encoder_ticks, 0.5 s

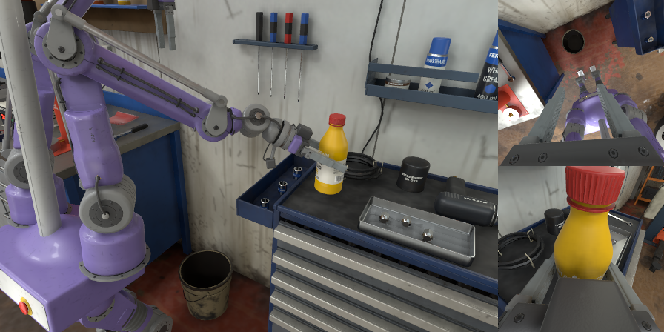R joints 44 -7 117 -31 26 40, 334 -598 1087, 45 -78 -42, -87 -50 0, 69. L joints -31 13 40 -3 84 -165, 350 -22 1321, 0 0 -100, -28 -96 0, 56. Torso joints 306. Camera -404 -792 1451, 75 47 -46, 53 -85 1
2545,1969,3384,1694,2339,2499,69,1692,2201,2499,2010,3009,171,56,306

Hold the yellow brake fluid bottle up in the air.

2513,1919,3376,1731,2323,2453,62,1696,2210,2527,2011,3008,167,56,306
